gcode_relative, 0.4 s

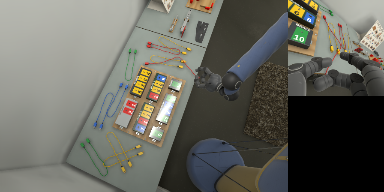R 687 -127 976, 85 -7 -51, 31 -73 61, 0, tips 0 -20 167, 15 19 178, -15 -25 119. Base. Camera 486 414 2005, 28 -16 -95, -62 -79 -5

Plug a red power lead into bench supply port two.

G91 G1 X-2.5 Y-41.6 Z15.2 A5.1 B-5.6 C-7.1 S0.0
